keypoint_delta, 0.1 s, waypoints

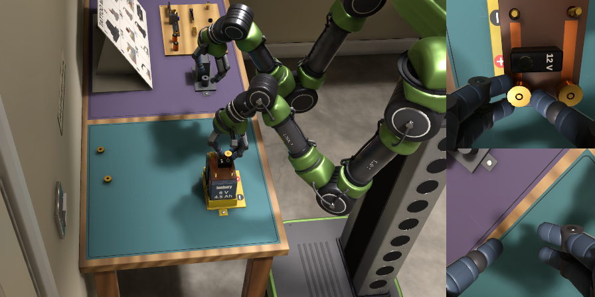R 32 1192 1357, -4 100 1, 82 4 -57, 30, tips 0 -24 146, 12 23 147, -12 23 146. L 89 1237 1090, 1 100 0, -100 1 -1, 13, tips 0 17 145, 12 -15 147, -12 -12 147. Base. Camera 1365, 5 75 66, 100 -6 0

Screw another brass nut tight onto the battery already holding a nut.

R500500500496500503503500498t500500500i500500500m500500500 L500500499509499485490500516t500498500i500502499m500500500 B501500500
